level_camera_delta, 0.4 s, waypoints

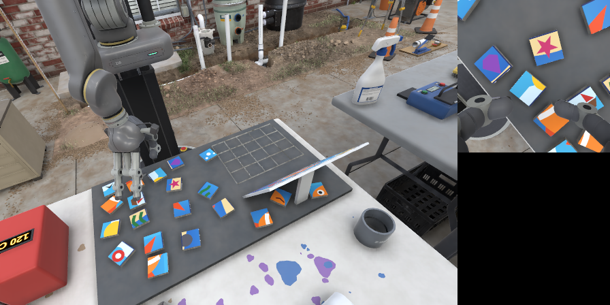R -293 508 501, 16 99 0, -21 3 -98, 49, tips 0 -37 159, 30 125 157, 0 35 161, -30 125 157. Base. Camera 590, -6 69 73, 100 8 0

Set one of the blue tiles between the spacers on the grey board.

R507513503493440509501t500499501i500500500m500501500r500500500
